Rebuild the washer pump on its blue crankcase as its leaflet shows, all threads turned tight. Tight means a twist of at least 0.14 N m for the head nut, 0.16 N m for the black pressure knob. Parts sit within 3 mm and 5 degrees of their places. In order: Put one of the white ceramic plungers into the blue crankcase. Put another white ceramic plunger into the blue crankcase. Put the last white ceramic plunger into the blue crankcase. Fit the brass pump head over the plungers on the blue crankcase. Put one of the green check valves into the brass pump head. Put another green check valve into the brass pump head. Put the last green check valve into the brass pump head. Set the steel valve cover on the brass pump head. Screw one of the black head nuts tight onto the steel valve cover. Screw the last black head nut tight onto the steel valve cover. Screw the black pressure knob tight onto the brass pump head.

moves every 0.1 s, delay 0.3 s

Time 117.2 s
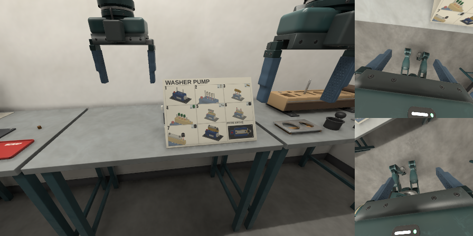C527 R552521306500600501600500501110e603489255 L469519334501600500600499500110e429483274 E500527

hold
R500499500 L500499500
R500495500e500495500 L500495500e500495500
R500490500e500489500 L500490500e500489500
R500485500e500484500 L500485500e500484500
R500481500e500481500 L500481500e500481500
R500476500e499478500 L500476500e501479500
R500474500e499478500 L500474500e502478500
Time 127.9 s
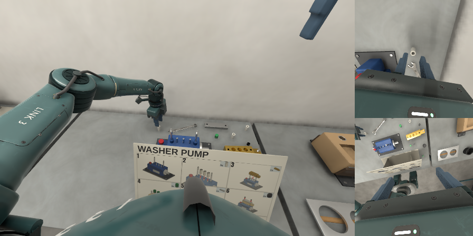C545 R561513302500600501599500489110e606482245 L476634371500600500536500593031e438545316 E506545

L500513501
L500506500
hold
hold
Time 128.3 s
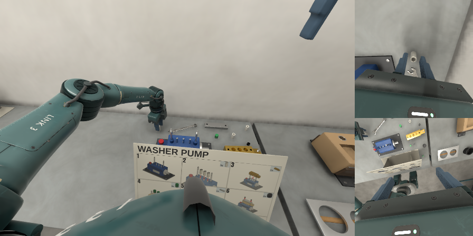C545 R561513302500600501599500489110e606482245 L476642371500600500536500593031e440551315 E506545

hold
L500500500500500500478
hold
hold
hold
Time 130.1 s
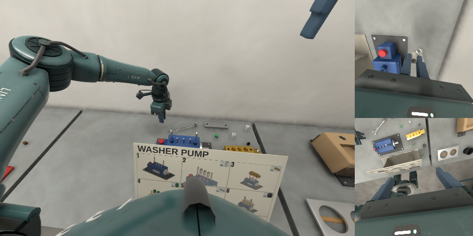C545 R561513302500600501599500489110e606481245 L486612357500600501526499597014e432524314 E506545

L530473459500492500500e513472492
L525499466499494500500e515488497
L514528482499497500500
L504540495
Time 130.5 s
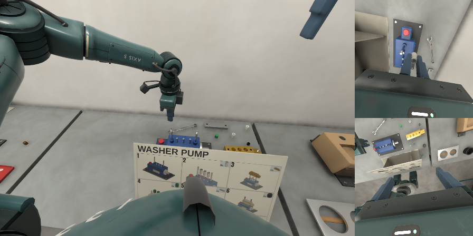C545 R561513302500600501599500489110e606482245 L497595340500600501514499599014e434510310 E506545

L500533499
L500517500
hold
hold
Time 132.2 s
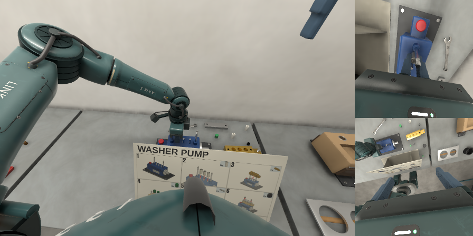C545 R561513302500600501599500489110e606481245 L501621334500600500512500599014e440525315 E506545

R501507504500501500460e503507506 L500503500500500500514
R502515509500503500460e507512511
R504528517500507500460
R505540523500511500460 L500498500
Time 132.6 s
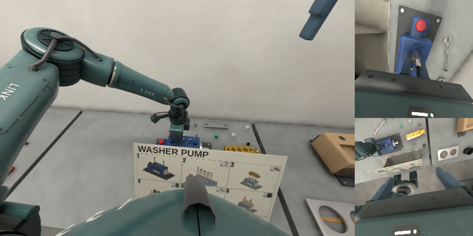C545 R561514302500600501599500489110e606483246 L501621335500600500512500599014e440526315 E506545

R506551528500514500460 L500492500
R507557532500516500460 L500483501
R507560534500518500460 L498468501
R507560534500518500468 L493455501
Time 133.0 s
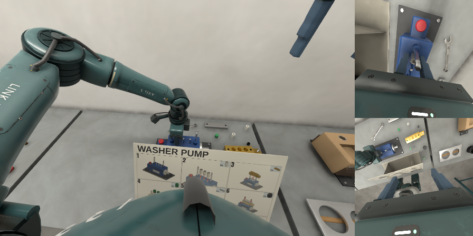C545 R563524308500600501598500480082e609486251 L500621334500600500512500599028e440526315 E506545

R507560534500518500500e501527530 L480448502
R507560534501518500500e500530530 L464450504
R507560534501517500500 L449462507
R507560534501517500500e494531530 L439475508e448487479
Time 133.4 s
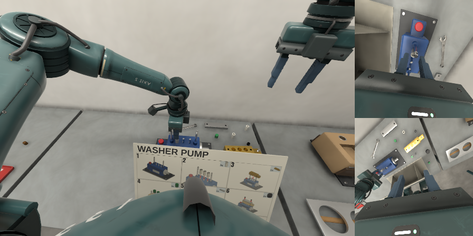C545 R566549322500600500590500456046e609494261 L499609335500600500512500599028e436519313 E506545

R507560535500518500500e492534530 L434485509e448494477
R507560535500518500500e487533530 L434488509e449502475
R507561534501518499500e483532528 L433490509499500500500e448513474
R506562531501518499500 L433489509
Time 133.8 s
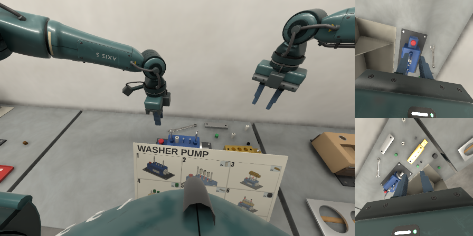C545 R569578338500600499574500432032e607510277 L476591338500600501512499599028e411509303 E506545

R505563527501517500500e484543523 L433489509
R505564521501516500500e485546519 L434489510e465516472
R504561514501512500500e485541514 L440491509e471518476
R501554508501508500500 L447492507e479512480
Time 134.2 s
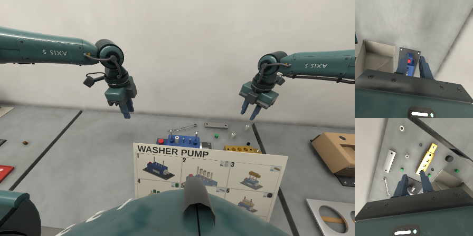C545 R572600350500600499556499417032e602521286 L452587342501600500512500599028e395513295 E506545

R500539504 L462494505
R500524501 L477496504
R500511501 L490498502
hold
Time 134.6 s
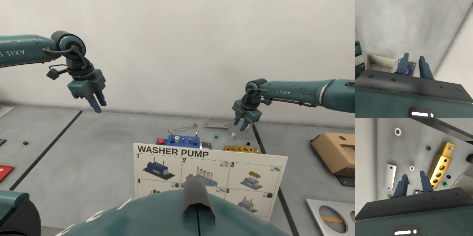C545 R573626356500600499541499409032e595539292 L426583346501600500512500599028e383520284 E506545

L500500500
hold
hold
hold
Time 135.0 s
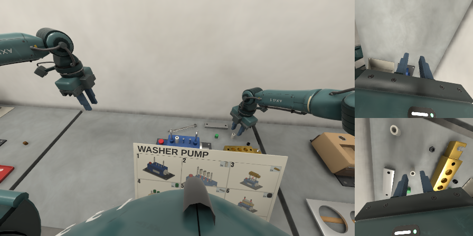C545 R573633357500600500540500408032e594543293 L419582347500600500512500599028e381520282 E506545

R499505501
R498510502
R497517502
R498521502
R499519500
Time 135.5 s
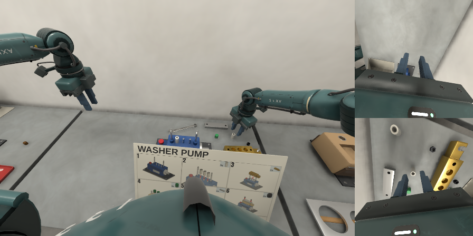C545 R573635357500600500540500408032e593544294 L419582347500600500512500599028e381520282 E506545

R500513500
hold
R500502500
R500500500
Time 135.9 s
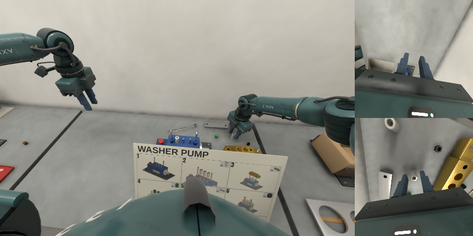C545 R572642357500600500540500408032e590549294 L419582347500600500512500599028e381520282 E506545

hold
R500500500500500500478
hold
R500500500
hold
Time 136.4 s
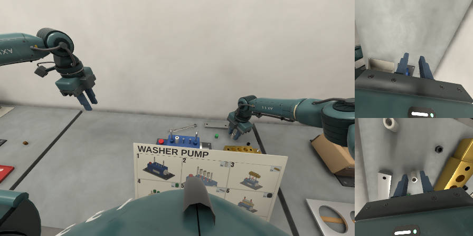C545 R572643357500600500540500408030e590550295 L419582347500600500512500599028e381520282 E506545

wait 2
R500499500500501500495
R500493500
R501484500
R501470500
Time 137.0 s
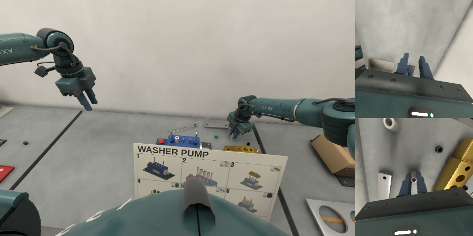C545 R572643357500600500540500408014e590550295 L419582347500600500512500599028e381520282 E506545

R500456499
R495444498500501500500
R489439496500503500500e510459493
R477441491500505500500e504460495
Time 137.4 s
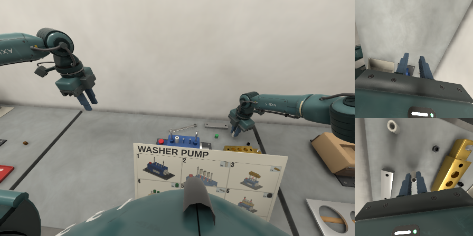C545 R572633357500600500539500408014e594542293 L419582347500600500512500599028e381520282 E506545

R465448486499507500500e498464496
R454459482499508500500e491469499
R447468479499508500500
R443474478500507500500
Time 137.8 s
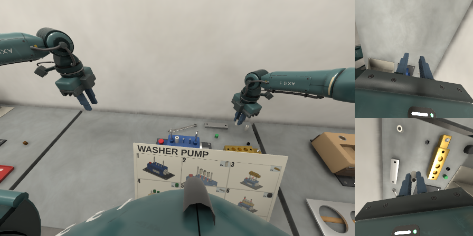C545 R565609354500600501534501406014e596525291 L419582347500600500512500599028e381520282 E506545

R442476478500507500500
R442477478500508500500
R442481478500508501500
R444498478500508501500e467491509
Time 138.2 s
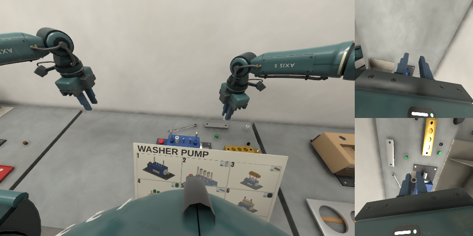C545 R543595346500600500524500403014e589515292 L419582347500600500512500599028e381520282 E506545

R450517480500507500500e466500511
R468535488500505500500e474512511
R486543495
R498536498
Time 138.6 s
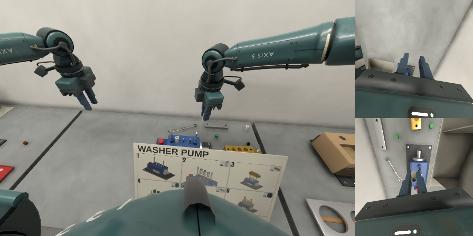C545 R522590337500600500514500401014e579511295 L419582347500600500512500599028e381520282 E506545

R501523499
R500511500
hold
hold
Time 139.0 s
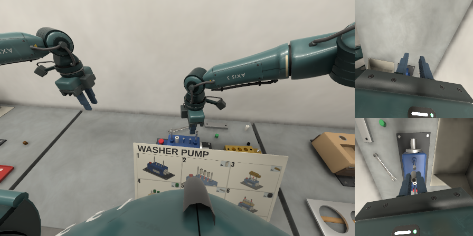C545 R513605334500600500509500400014e571517299 L419582347500600500512500599028e381520282 E506545

hold
R500504499
R499509498
R498512498
R499513500
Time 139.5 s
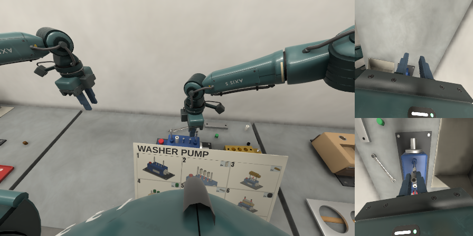C545 R513608334500600500509500400014e571519299 L419582347500600500512500599028e381520282 E506545

R500517500
R500521500
R500520500
R501515500
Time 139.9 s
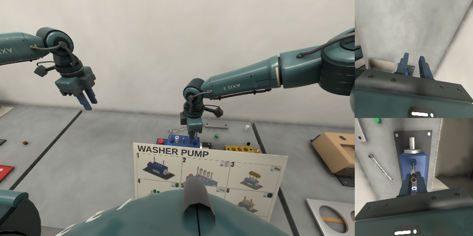C545 R513613333500600500509500400014e570523300 L419582347500600500512500599028e381520282 E506545

R500508500
hold
hold
hold
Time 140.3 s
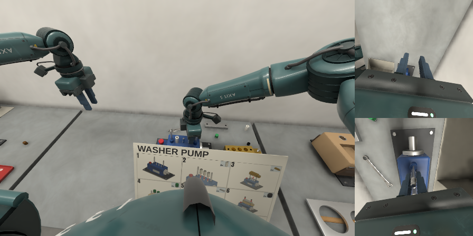C545 R513620333500600500509500400014e569526301 L419582347500600500512500599028e381520282 E506545

R500502500500500500518
hold
hold
hold
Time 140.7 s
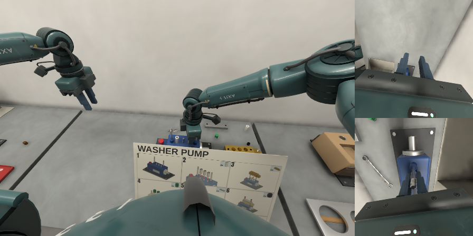C545 R513621333500600500509500400018e569527301 L419582347500600500512500599028e381520282 E506545

R500496500
R500490500
R500478500
R500465500
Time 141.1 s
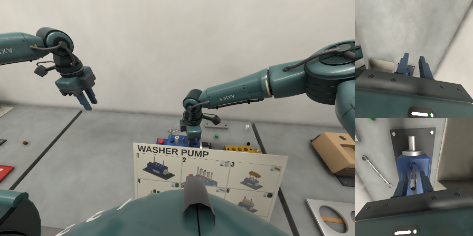C545 R513621333500600500509500400032e569527301 L419582347500600500512500599028e381520282 E506545

R502451501500503500500e507470492
R503442501500508501500e510466489
R513445506500518502500e517469486
R529459514500529503500e525478485
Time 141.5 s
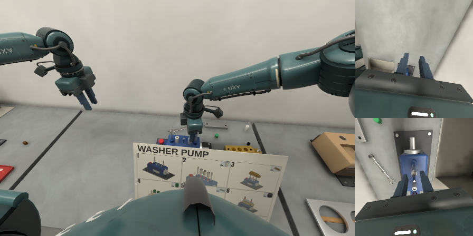C545 R513610333500600501509501400032e570522300 L419582347500600500512500599028e381520282 E506545

R544481521500537504500e531490486
R552504524501540504500e531501489
R554519525502541504500e530511492
R555525526502541503500e530520494
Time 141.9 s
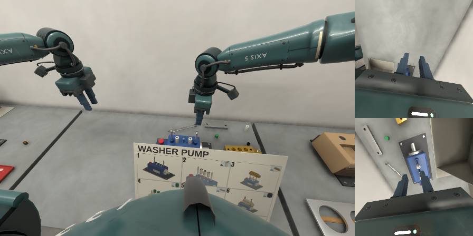C545 R521590337497600502477501403032e578509295 L419582347500600500512500599028e381520282 E506545

R555526526503540503500e530526494
R555526525504540502500e526526494
R555526525504541501500e521525494
R555525526504541501500e515524496
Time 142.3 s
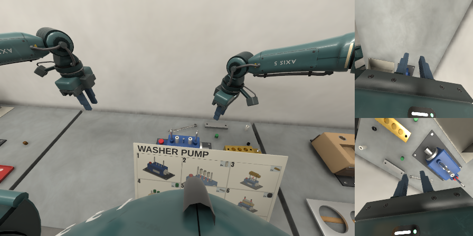C545 R544597348493600507426500432032e591513291 L419582347500600500512500599028e381520282 E506545

R555525526505541500500e510523498
R556525525505541499500e507525499
R554527524505540499500
R551530522504538499500
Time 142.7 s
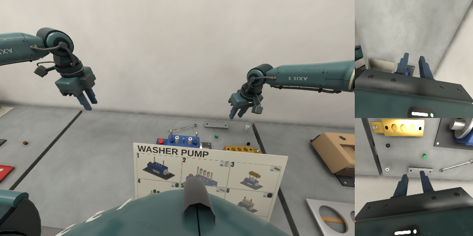C545 R568608359497599515401500486032e600524288 L419582347500600500512500599028e381520282 E506545

R541532518504532498500
R529533513503524498500
R517530508502515498500
R506523504501508499500
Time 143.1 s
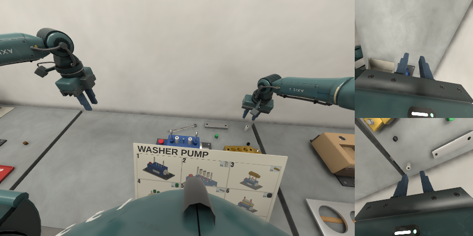C545 R592622369510598520411500546032e599538290 L419582347500600500512500599028e381520282 E506545

R501514501
hold
hold
hold
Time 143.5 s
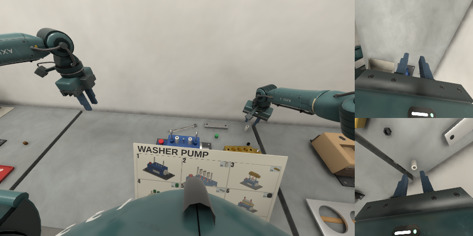C545 R596632371514597519419500559032e594546293 L419582347500600500512500599028e381520282 E506545

hold
R499505501
R498511501
R497518500
R498521500
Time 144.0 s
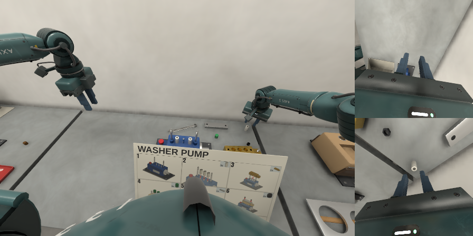C545 R596632371514597519419500559032e594546293 L419582347500600500512500599028e381520282 E506545

R500518500
R500512500
R500506500
hold
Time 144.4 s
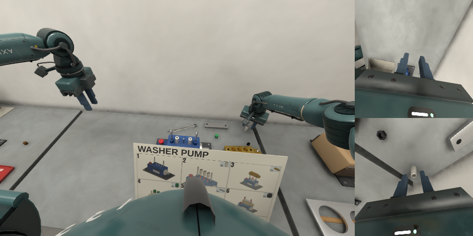C545 R596640371514597519419500559032e591551294 L419582347500600500512500599028e381520282 E506545

hold
hold
R500500500500500500478
hold
hold
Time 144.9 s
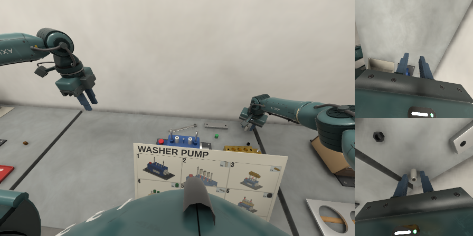C545 R596642371514597519419500559032e589554294 L419582347500600500512500599028e381520282 E506545

hold
hold
hold
R500496500500500500495
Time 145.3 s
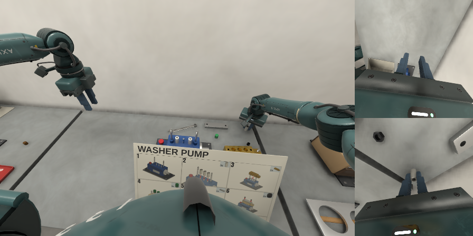C545 R596642371514597519419500559014e589554294 L419582347500600500512500599028e381520282 E506545

R500490500
R496479499500496500500
R488468495500490500500
R475461490500481500500
R461461485500472500500e524467488
R450464481499465501500
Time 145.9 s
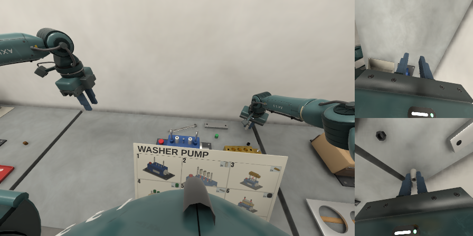C545 R594636371513597520417500555014e594547293 L419582347500600500512500599028e381520282 E506545

R444467478499463501500
R442468477499462501500
R441469476500462500500
R441470476500462500500
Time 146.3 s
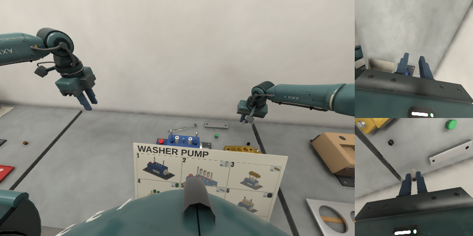C545 R580622365506597524403500523014e601536289 L419582347500600500512500599028e381520282 E506545

R441470476499461501500
R441470476499461501500
R441470476499462501500
R442470475499462500500e480486510
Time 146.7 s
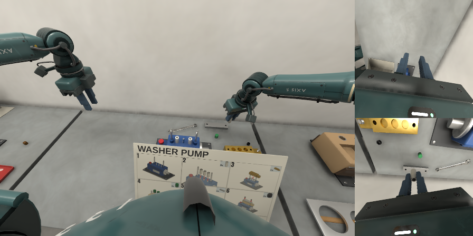C545 R556608355493597524405501469014e603528287 L419582347500600500512500599028e381520282 E506545

R442471475500462500500
R443481475500463501500
R445500475499465501500
R458521480499471500500
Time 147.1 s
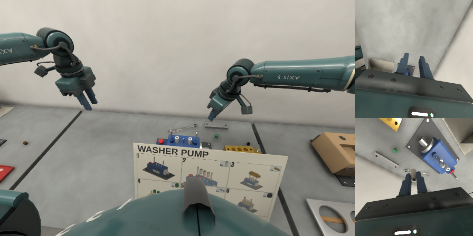C545 R528594344481597514442500418014e595522291 L419582347500600500512500599028e381520282 E506545

R476538489500482500500
R492540496500492501500
R499531499500497501500
R501517501
